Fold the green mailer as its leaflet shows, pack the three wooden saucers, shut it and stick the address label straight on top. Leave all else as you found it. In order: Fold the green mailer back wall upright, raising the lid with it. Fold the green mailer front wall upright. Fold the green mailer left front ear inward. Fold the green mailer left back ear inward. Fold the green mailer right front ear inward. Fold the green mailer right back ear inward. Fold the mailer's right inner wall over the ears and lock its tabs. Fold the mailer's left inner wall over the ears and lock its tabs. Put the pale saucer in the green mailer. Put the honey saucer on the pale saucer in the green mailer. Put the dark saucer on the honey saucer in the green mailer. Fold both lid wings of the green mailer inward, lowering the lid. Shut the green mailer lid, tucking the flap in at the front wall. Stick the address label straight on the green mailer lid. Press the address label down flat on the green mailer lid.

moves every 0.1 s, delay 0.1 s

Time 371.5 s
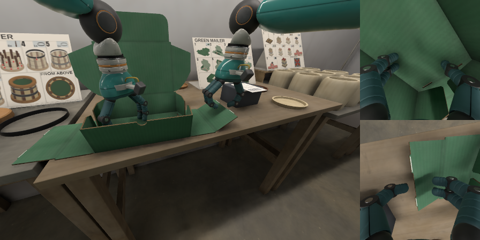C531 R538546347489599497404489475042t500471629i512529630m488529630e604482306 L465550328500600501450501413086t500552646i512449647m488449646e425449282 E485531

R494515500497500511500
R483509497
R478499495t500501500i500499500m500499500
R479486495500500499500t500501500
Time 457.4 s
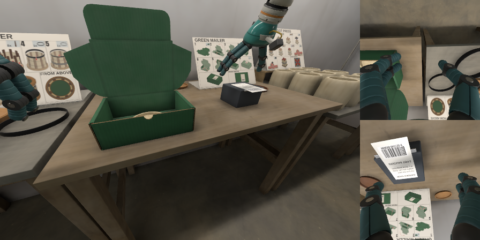C531 R559520373489591539404500473126t500417641i512581642m488582642e619463297 L436519289497599513404500473076t500547646i512454647m488454647e376460239 E485531

hold
hold
hold
hold
B500499502
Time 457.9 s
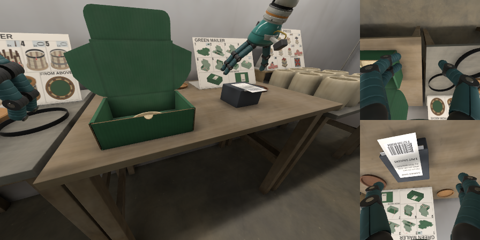C531 R562519375488590541404500473126t500417641i512581642m488582642e620463296 L436519289497599513404500473076t500547646i512454647m488454647e376460239 E485531

B502495509
B504489518
B506484527
B508479536
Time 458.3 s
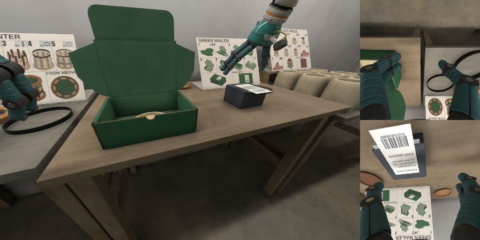C531 R562519375489590541404500473126t500417641i512581642m488582642e620463295 L436519289497599513404500473076t500547646i512454647m488454647e376460240 E485531

B510475544
B511471550
B513468555
B514466560
